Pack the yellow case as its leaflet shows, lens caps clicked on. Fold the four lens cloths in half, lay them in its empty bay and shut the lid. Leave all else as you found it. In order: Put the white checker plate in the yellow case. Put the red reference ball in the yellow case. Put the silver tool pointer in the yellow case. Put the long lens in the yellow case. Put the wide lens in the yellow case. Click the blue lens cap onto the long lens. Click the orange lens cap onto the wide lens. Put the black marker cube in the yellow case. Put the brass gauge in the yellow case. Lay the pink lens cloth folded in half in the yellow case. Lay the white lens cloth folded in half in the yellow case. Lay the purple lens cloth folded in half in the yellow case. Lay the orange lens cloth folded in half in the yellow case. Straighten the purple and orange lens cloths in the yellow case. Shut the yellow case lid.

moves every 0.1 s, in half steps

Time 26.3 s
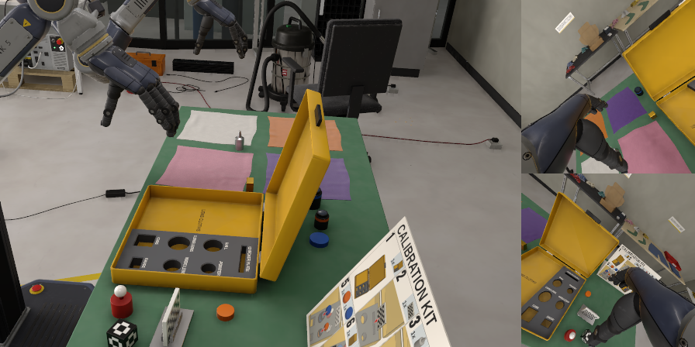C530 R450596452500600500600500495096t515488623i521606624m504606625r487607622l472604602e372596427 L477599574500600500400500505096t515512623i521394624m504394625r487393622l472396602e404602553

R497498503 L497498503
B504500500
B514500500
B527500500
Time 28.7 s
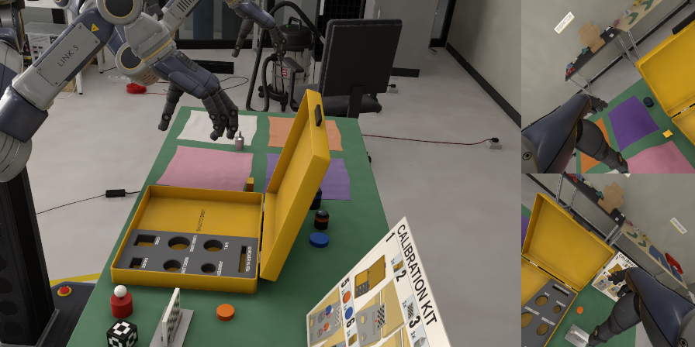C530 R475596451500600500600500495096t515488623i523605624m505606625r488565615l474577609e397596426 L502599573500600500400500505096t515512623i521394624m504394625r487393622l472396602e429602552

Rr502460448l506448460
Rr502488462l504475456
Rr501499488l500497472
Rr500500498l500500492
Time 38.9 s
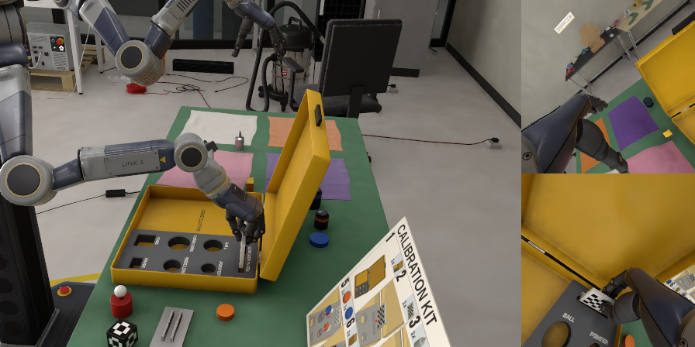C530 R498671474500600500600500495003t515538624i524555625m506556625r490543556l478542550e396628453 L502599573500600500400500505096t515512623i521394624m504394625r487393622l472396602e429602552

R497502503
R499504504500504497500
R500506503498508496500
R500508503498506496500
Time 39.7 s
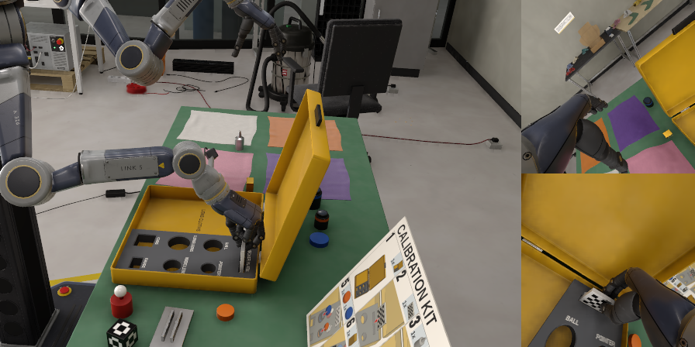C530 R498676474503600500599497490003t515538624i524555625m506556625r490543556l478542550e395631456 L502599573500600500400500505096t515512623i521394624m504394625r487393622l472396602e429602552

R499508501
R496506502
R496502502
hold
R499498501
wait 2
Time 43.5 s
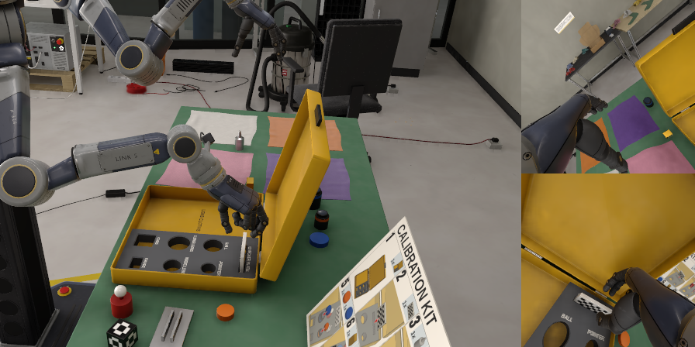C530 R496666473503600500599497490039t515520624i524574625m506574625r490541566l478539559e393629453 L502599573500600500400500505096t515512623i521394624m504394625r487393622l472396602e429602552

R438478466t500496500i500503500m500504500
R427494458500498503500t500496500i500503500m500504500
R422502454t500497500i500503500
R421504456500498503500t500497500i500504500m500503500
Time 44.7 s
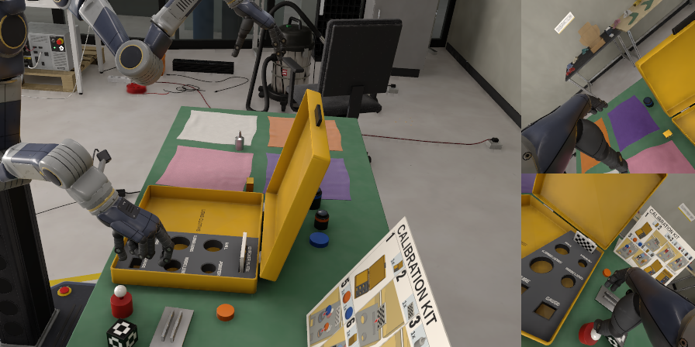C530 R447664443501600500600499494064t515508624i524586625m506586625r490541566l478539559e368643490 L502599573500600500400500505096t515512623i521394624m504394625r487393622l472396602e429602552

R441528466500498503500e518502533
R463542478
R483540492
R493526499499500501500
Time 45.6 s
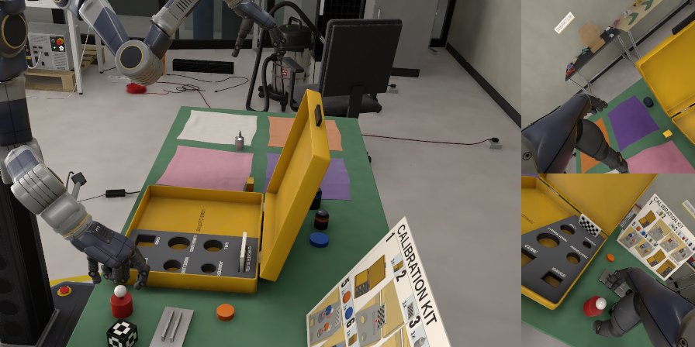C530 R438673438500600500600500495066t515507624i524587625m506587625r490541566l478539559e372643497 L502599573500600500400500505096t515512623i521394624m504394625r487393622l472396602e429602552

R501512501t500501500i500499500
R501524501t501506500i499497500m500498500l501500500
R499534501t500504500i500496500m500497500
R499540501t500504500i500497500
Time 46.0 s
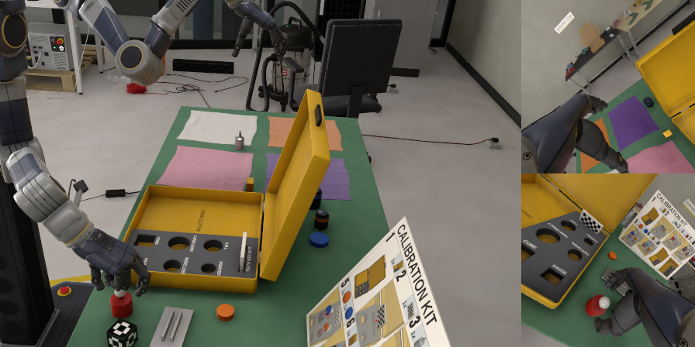C530 R438678437500600500600500495060t515511624i524584625m506586625r490541566l479539559e372643499 L502599573500600500400500505096t515512623i521394624m504394625r487393622l472396602e429602552

R499538501t500509500i500495500m500494500r500500497l500500498e496498504
R499526501t500501500i500499500m500499500r500499500l500499500
R500514503t500498500m500499500
R497508500r500500502l500500501
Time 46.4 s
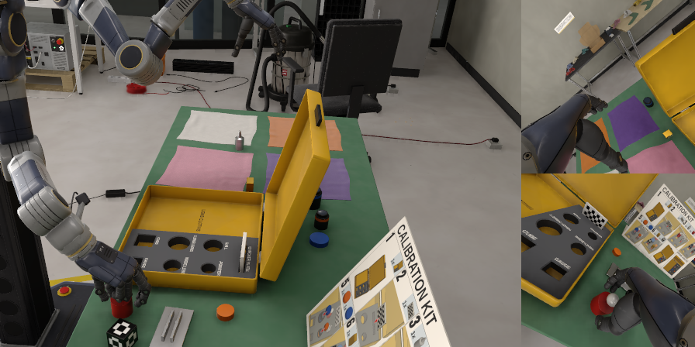C530 R438685438500600500600500495054t515513624i524582625m506583625r490540565l479539559e371643500 L502599573500600500400500505096t515512623i521394624m504394625r487393622l472396602e429602552

hold
hold
Rt500504500i500496500m500496500
Rt500505500i500495500m500495500
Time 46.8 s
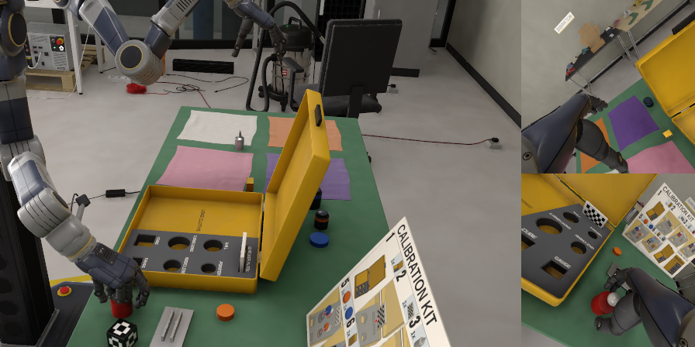C530 R438685437500600500600500495052t515513624i524580625m506580625r490540566l479539559e371643500 L502599573500600500400500505096t515512623i521394624m504394625r487393622l472396602e429602552

Rt500505500i500495500m500495500
Rt500504500i500495500m500495500
Rt500504500i500495500m500495500
Rt500504500i500495500m500495500
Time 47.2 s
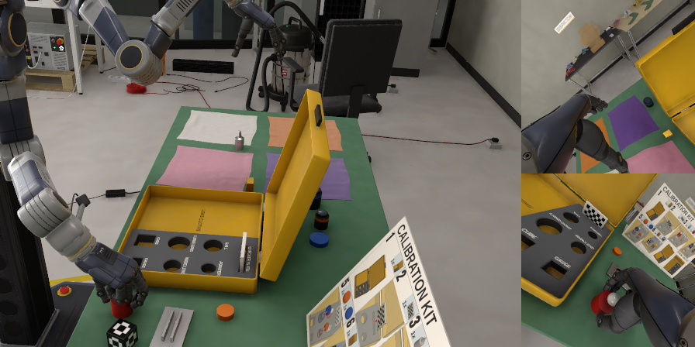C530 R438685437500600500600500495042t515518624i524574625m506575625r490540566l479539559e371643500 L502599573500600500400500505096t515512623i521394624m504394625r487393622l472396602e429602552

R499498501t500504500i500495500m500499500
Rt500504500i500495500m500501500
Rt500501500i500499500m500499500
Rt501508498i499497499m500495499r500500499l500500499
Rt501515497i499493498m500492498r500500497l500500497
Rt501520495i499490498m500490497l501500497
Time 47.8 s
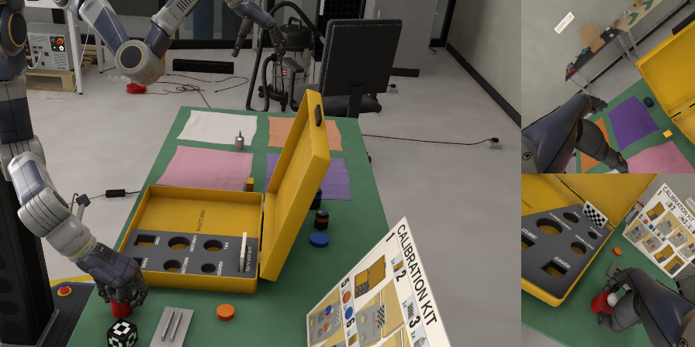C530 R438685437500600500600500495036t515522624i524572625m506573625r490540565l478539558e371643500 L502599573500600500400500505096t515512623i521394624m504394625r487393622l472396602e429602552

Rr500500497
Rt501519495i499489498m499490497r500500497l501501498
Rr500500497l500500498
Rr500500497l500500498
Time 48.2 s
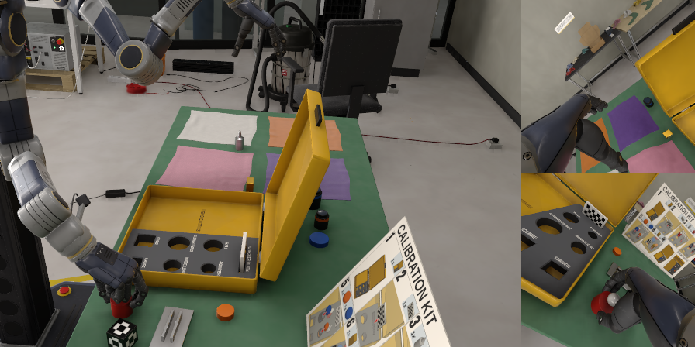C530 R438685437500600500600500495034t515523624i524571625m506573625r490540562l479540555e371643500 L502599573500600500400500505096t515512623i521394624m504394625r487393622l472396602e429602552

Rr500500497l500500498
hold
Rm500490497r500501498l500501498
R497496500
R499490501
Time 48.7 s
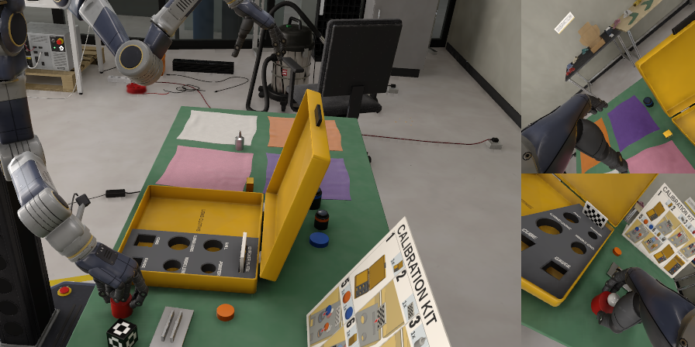C530 R438685438500600500600500495034t515523624i524571625m506573625r491541558l479540552e371643500 L502599573500600500400500505096t515512623i521394624m504394625r487393622l472396602e429602552

R499480501r499501498l500501499
R499462501
R499446501
R503436508t502519495r500502499
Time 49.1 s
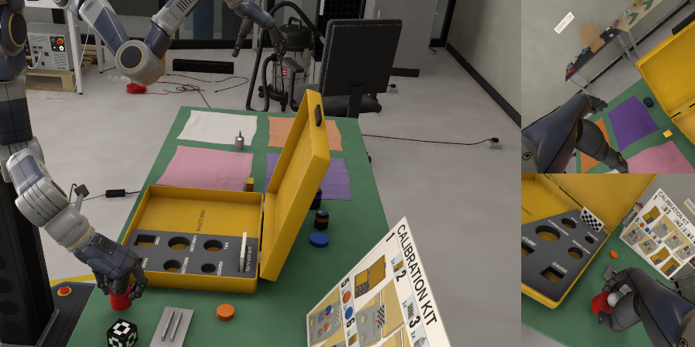C530 R438678437500600500600500495034t515522624i524571625m506573625r490542556l478541551e371643498 L502599573500600500400500505096t515512623i521394624m504394625r487393622l472396602e429602552

R510434518
R525450532
R539470546
R547486555
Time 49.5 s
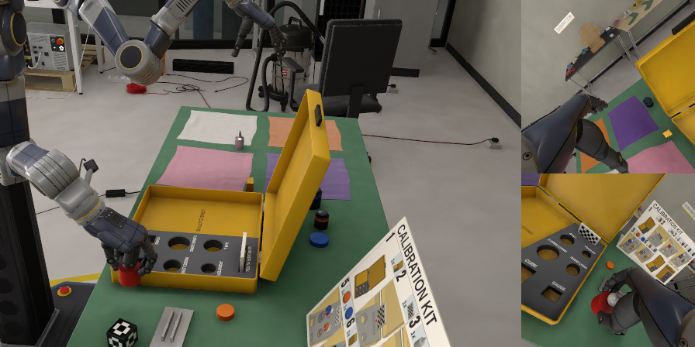C530 R444668444500600500600500495034t515523624i524571625m506573625r490543556l478541551e371643496 L501599573500600500400500505096t515512623i521394624m504394625r487393622l472396602e429602552

R548494557
R545496557
R547496555
R547496555
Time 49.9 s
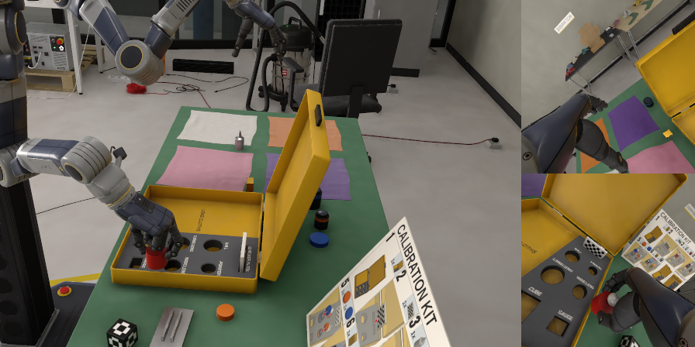C530 R455667456500600500600500495034t515523624i524571625m506573625r490543556l478541551e370643495 L502599573500600500400500505096t515512623i521394624m504394625r487393622l472396602e429602552

R547498555
R547498555
R547496555
R545496557
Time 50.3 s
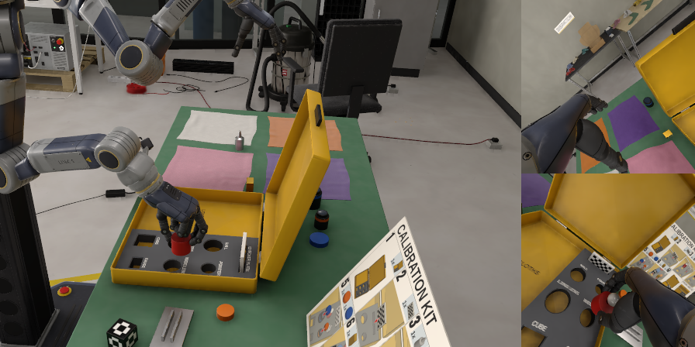C530 R466667468500600500600500495034t515523624i524571625m506573625r490543556l478541551e371643488 L502599573500600500400500505096t515512623i521394624m504394625r487393622l472396602e429602552

R545498557
R547504555
R544514553
R534526543
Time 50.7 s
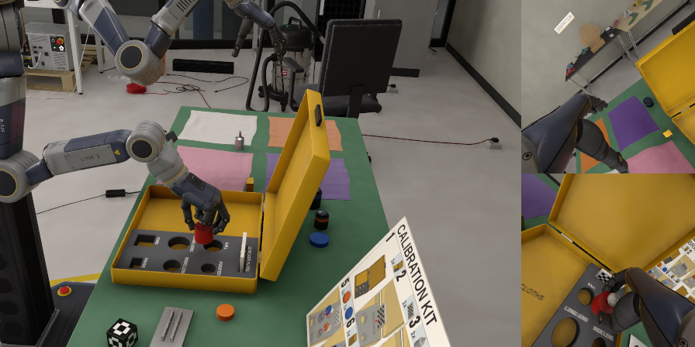C530 R477669480499600500600501495034t515523624i524571625m506573625r490543556l478541551e377642478 L502599573500600500400500505096t515512623i521394624m504394625r487393622l472396602e429602552

R522532532
R510526521
R506514511
hold
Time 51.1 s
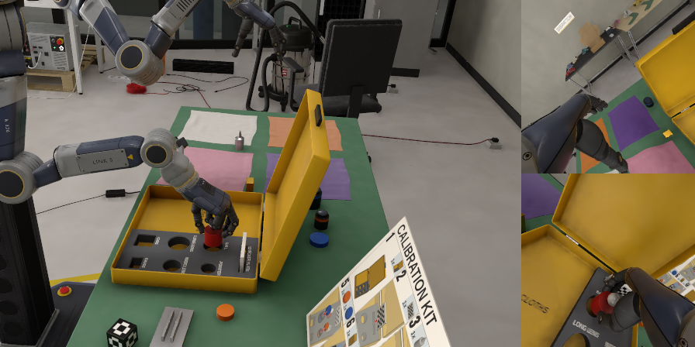C530 R481675484500600500600500495034t515523624i525571625m506573625r490543556l478541551e379641477 L502599573500600500400500505096t515512623i521394624m504394625r487393622l472396602e429602552

R499500501
hold
hold
R499498501
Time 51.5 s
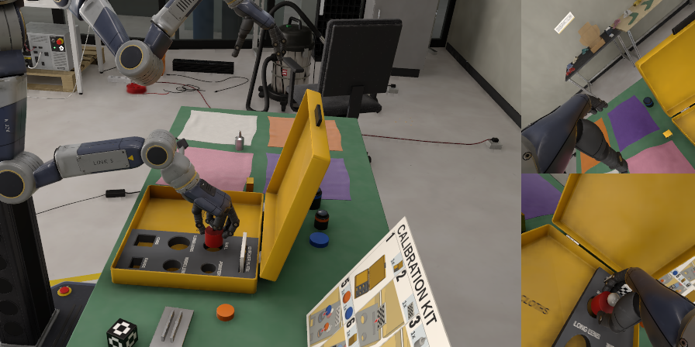C530 R481675484500600500600500495034t515523624i525571625m506573625r490543556l478541551e379641477 L502599573500600500400500505096t515512623i521394624m504394625r487393622l472396602e429602552

R497502503
R496508502
R496514502
R497518503
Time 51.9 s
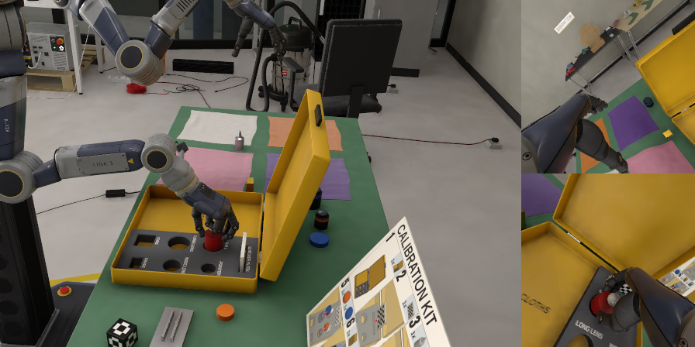C530 R481678485500600500600500495034t515523624i525571625m506573625r490543556l478541551e378642478 L502599573500600500400500505096t515512623i521394624m504394625r487393622l472396602e429602552

R499518501
R497518500
R497514500i497489497
R499510501
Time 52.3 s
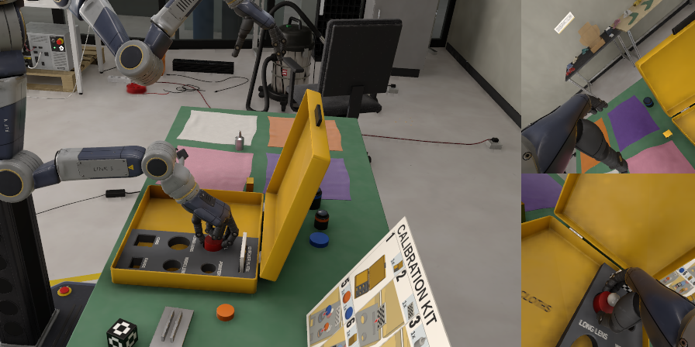C530 R481683485500600500600500495034t515522624i524571625m506573625r490543556l478541551e377642479 L502599573500600500400500505096t515512623i521394624m504394625r487393622l472396602e429602552

R499506501t501514497i498492498m500492498
Rt500505499i501497499m500498499
Rt500499500i501501500m500501500
Rt500498500i501502500m500503500
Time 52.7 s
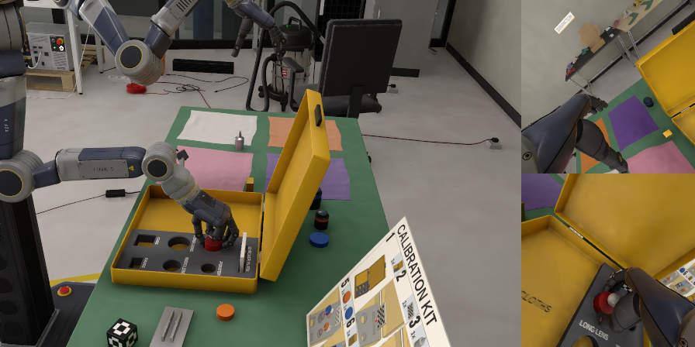C530 R481683485500600500600500495037t515521624i524572625m506574625r490543556l478541551e377642479 L501599573500600500400500505096t515512623i521394624m504394625r487393622l472396602e429602552

Rt500497500i500503500m500503500
Rt500496500i500505500m500505500
Rt500492500i500509500m500508500r500498504l500500503
Rt500492500i499509500m501508500l500499503
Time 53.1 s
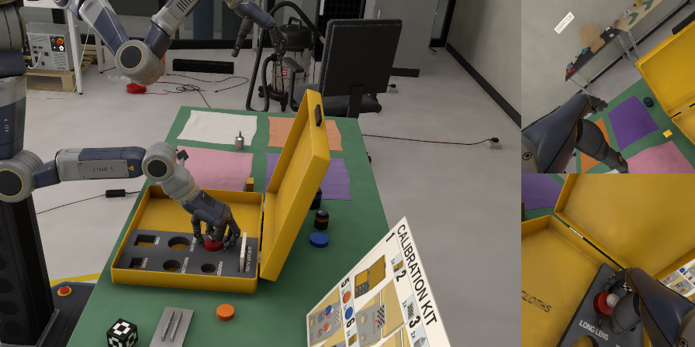C530 R481683485500600500600500495049t515515624i524578625m506580625r490542558l478541553e377642479 L502599573500600500400500505096t515512623i521394624m504394625r487393622l472396602e429602552

Rt500493500i499508500m501506500r500498507l501498506
Rm501504500r500500504l500499503
Rr500500504l500500503
Rt500503500i500499500m500500501r500499504l500499503
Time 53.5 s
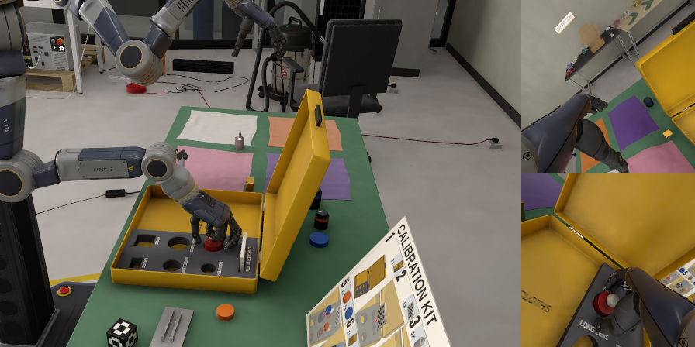C530 R481683485500600500600500495058t515511624i523584625m507584625r490541564l478540557e377642479 L502599573500600500400500505096t515512623i521394624m504394625r487393622l472396602e429602552

Rt500510500i500495500m500496500r500499502l501499502
Rt501517499i500492500m499493500r500500498l501500498
Rt501520497i500490499m499490498
Rt501511498m500493499r500500497
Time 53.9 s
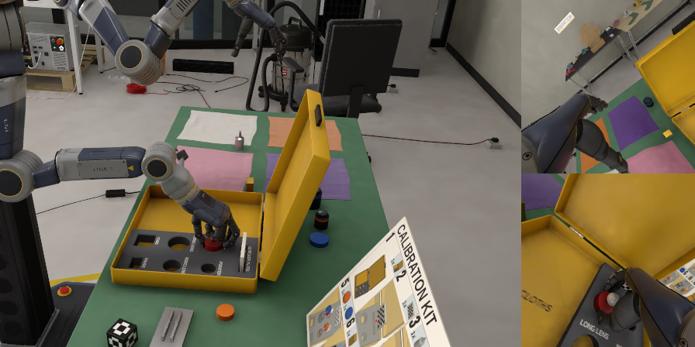C530 R480683485500600500600500495039t516523624i523576625m506577624r490541563l479540557e377642479 L501599573500600500400500505096t515512623i521394624m504394625r487393622l472396602e429602552

Rt500511498i500494500m500494500r500500497l501501498 Lr500502500
Rt500511498i500495500m500495500l501501498 Li501500500m501500500r500520501l501508504
Rm500495499r500500497l500500498 Li502500500r501551487l503537506
Rt500513498i499495500m500494499l500500498 Li502500500m502500500r502561457l507561486
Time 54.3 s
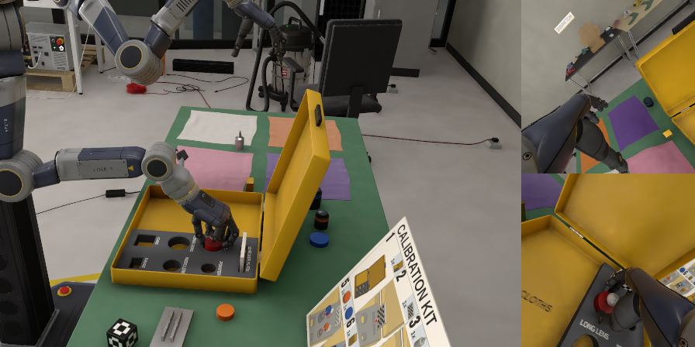C530 R480683485500600500600500495035t516523624i524573625m506574624r490540560l479540554e377642479 L501599573500600500400500505096t515512623i523395624m505394625r488434615l474423609e429602552

Rr500501497l500500498 Lr502540448l506552460
Rl500501498 Lr502513464l504525456
Lr501501488l500503472
Rt501514497r499501498l500501499 Lr500500498l500500492
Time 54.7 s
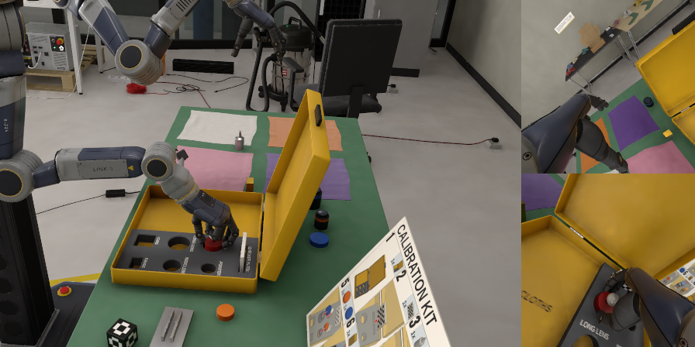C530 R480683485500600500600500495035t515523624i523573625m506574625r490541557l478541552e377642479 L501599573500600500400500505096t515512623i523394624m506394625r490460570l478461562e429602552

Rt501510498i500497499m500496499r500501499 Lr500500498l501500498
R499492499t500503500i500499500m500499500e504498487 L497502506r500499497l501500498
R499480501t500499500i500501500m500501500r500499501l500499501 L496506510500502500500t500499500i500502501r500500497
R500456500t500498500i500502500m500502500r500499501 L493512519500506500500i500501501m500502500
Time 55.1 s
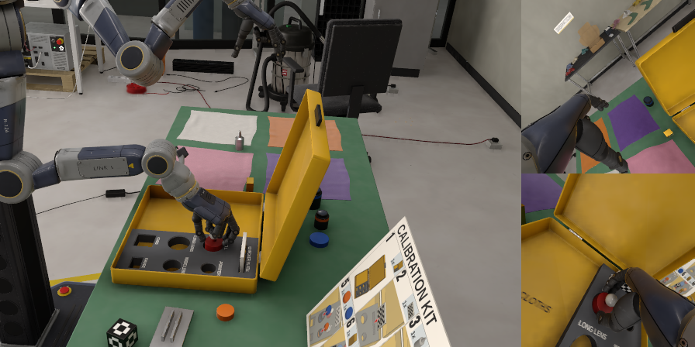C530 R481680485500600500600500495037t516522624i523573625m506575625r490541557l478541552e377642478 L501600574500600501400500506096t515512623i523395625m506394625r490460567l479461560e429602552

R499436499t500500499i499500500m500500499 L489516526500508500500t500497501i500502501m500503500
R494426489t500491500i500507500m500507500r500500502l500500502 L487522531500510500500
R494422475t500494500i500504500m500504500r500501504 L488526536499512499500t500497501i501502500m500503500
R490430455t500490501i501508500m500508501r500499505l501499505 L487526537499512499500t500494501m500502500r500500499
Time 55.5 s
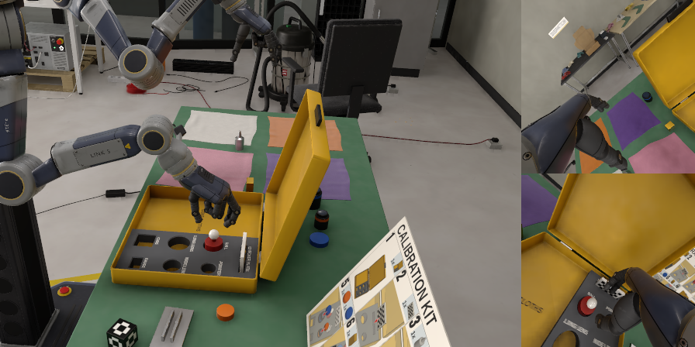C530 R480664480500600500600500495049t516516624i523579625m506580625r490541560l478541554e381641474 L499606581500600500401500514095t515508624i524399625m506398625r490460566l479462560e429606555

R488440439t499496500i500503500m500502500l500499503 L488526536500510500500t500497500i500502500m500503500
R487448430t500495500i500505500m500503500r500498503l500500503 L488528536500510500500t500495501i500503501m500503500
R485452425t500497500r500500502l500500502e509486459 L488526536500512500500t500489502i500507502m500507501r500500497l500500498
R485454425m500502500r500500502e507482455 L487526537500512500500t500498500i500501500m500501500r500499500l500499500
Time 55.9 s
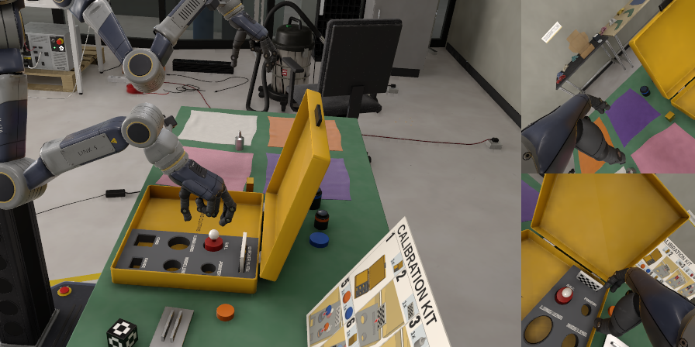C530 R477653465500600500600500495059t515510625i523584625m506584625r490540564l478540558e382638467 L497612589500600500403500523081t515499626i524404627m506403626r490460564l479461559e430610560

R485456425 L487526537500510500500t500493500i500503500m500503500r500500499l500499499
R487456424t500499500r500500502l501500501 L487528537500510500500t500504499i500500499r500500502l500500501
R485456425m500501500 L488528536500512500500t500495500i500502500m500506500r500500499l500500499
R487454427l500499501 L488526536500512500500t500503499i500500499m500502500r500500501l500500501
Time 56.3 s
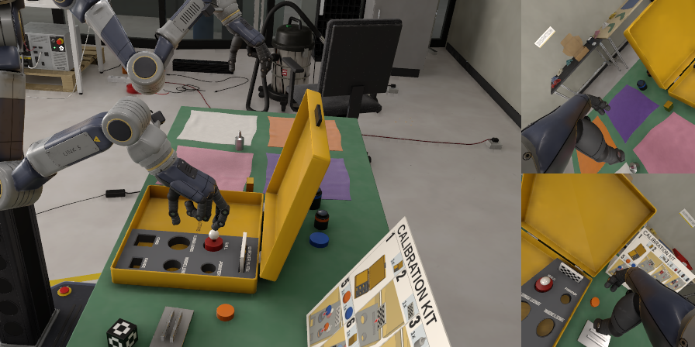C530 R475644450500600500600500495061t515509625i523584625m506585625r490540566l479540559e384634458 L495617596500600500405500530079t515499625i524405626m506405625r490460565l479461559e430613565

R487454427t500499500i500501500 L490526537500510500500t500497500i500501500m500502500e505506518
R487452427 L488526536500510500500t500487500i500507500m500507499r500500498l500500499
R485448428 L487526537500512500500t500499500i500504500m500502500r500500501l500500501
R488438439 L487528537500512500500t500504499i500499500r500500501l500500501
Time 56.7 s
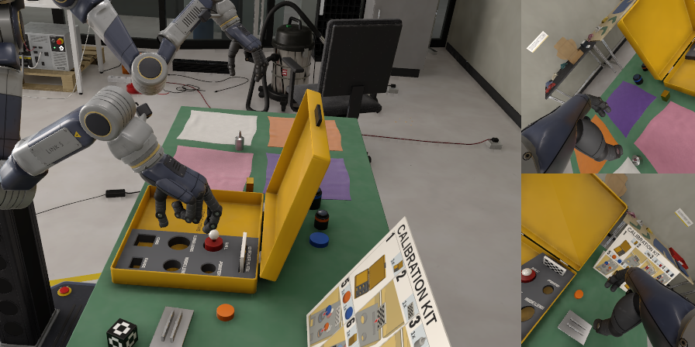C530 R472632431500600500600500495062t515508625i523585625m506585625r490540566l478539560e386628448 L493624605500600500408500539068t515493625i524410626m506410625r490460565l478461559e431615569

R490428452e517454447 L488526539500510500500t500500499i500501500m500503500r499500500l501500500
R493420466 L488526539500510500500t500501500m500501500r499500500l501500500
R497416477 L487528537499512499500t500496500i500502500m500503500
R497412486 L488528536499512499500t500486499i500506500m500507499r500499498l500500498
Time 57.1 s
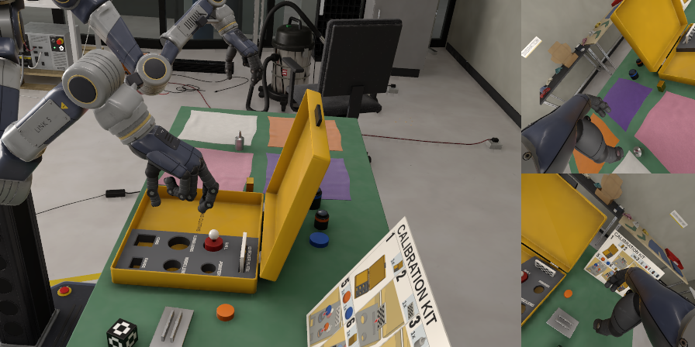C530 R471617425500600500600500495062t515508625i523585625m506585625r490540566l478539560e390618438 L491629611500600500411500546068t515494625i524410626m506412625r489460566l479461560e431617575

R495412490 L488526536500510500500t500498500i500503500m500502500r501500500l500500501
R498420493 L490524534500510500500i500503499l500500501
R498432493 L491520530500508500500t500506500l500500501
R497450494e512462481 L492514520500506500500
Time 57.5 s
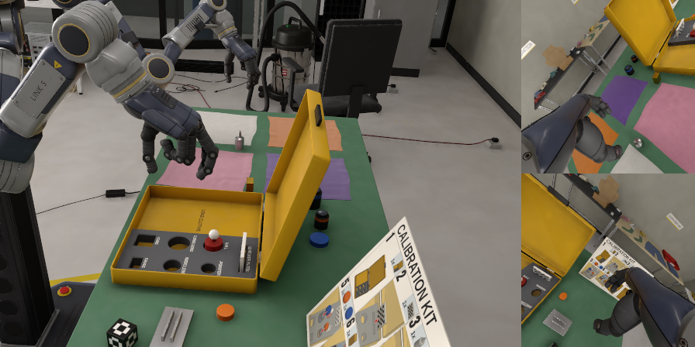C530 R471600422500600500600500495062t515508625i523585625m506585625r490540566l478539560e396606431 L489635618500600500415500553062t515491625i524415625m506414625r490460566l479461560e432619580

R497470497e507474487 L495508511
R497486500 L496502507
hold
hold
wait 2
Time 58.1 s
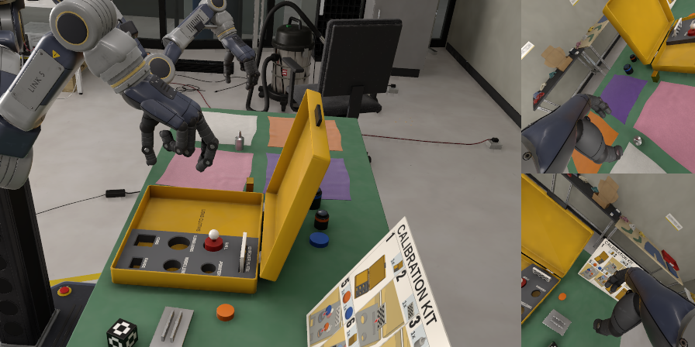C530 R471596422500600500600500495062t515508625i523585625m506585625r490540566l478539560e396603429 L489636620500600500416500554062t515492624i524415625m506414625r490460566l478461560e432619582

hold
L496500502
hold
L497498503
hold
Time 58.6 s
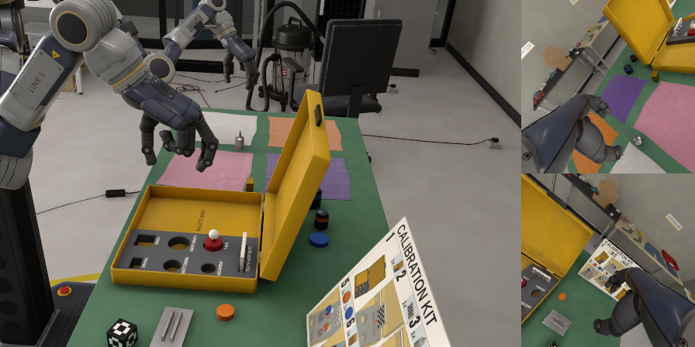C530 R471596422500600500600500495062t515508625i523585625m506585625r490540566l478539560e396603429 L489636620500600500416500554062t515492624i524415625m506414625r490460566l478461560e432619582

hold
L497502503
R499506501e501508499 L497508503e504504496
R499522501e501522499 L499522501e504518496
R499536501e501536501 L499536499e501534499
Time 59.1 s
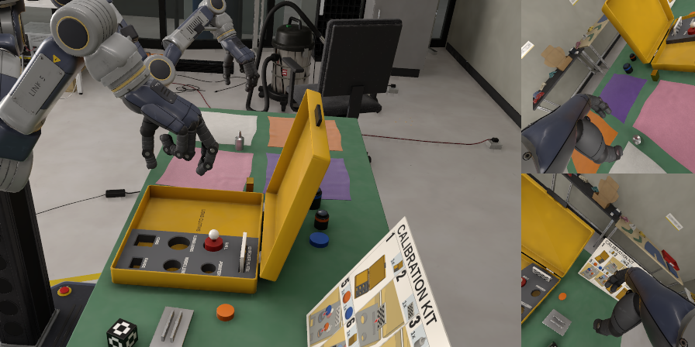C530 R471598422500600500600500495062t515508625i523585625m506585625r490540566l478539560e396606429 L488638620500600500416500554062t515492624i524415625m506414625r490460566l478461560e432621581

R497546503e500546503 L497548500e497544500
R497550503e499550504 L499552501e496546502
R496544502e500544503 L499546501e499542501
R496536502e501538499 L497538503e501538501
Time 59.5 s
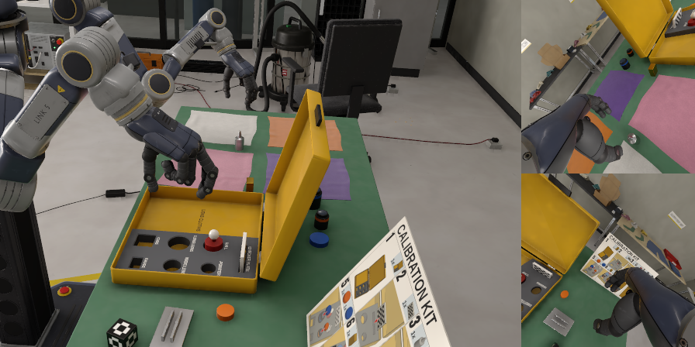C530 R471609422500600500600500495062t515508625i523585625m506585625r490540566l478539560e396616430 L489649620500600500416500554062t515492624i524415625m506414625r490460566l478461560e431631581

R499536501e501536499 L497536503e501538501
R499536501e503536500 L497536503e501538501
R499536501e503538500 L499538501e501538501
R497532503e504536498 L499534501e504536501
